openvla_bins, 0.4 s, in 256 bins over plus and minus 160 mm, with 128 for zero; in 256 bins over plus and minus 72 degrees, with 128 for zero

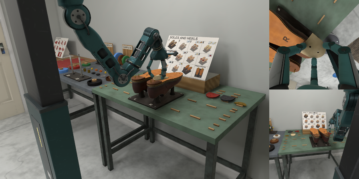R 140 -83 1176, 5 93 36, -62 31 -72, 56, tips 0 -35 153, 32 19 152, -32 19 153. Base. Camera 553, -6 -93 -35

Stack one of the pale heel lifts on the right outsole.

105 125 155 128 127 128 71 128 128 128 128 128 128 128 128 128 128 128 128
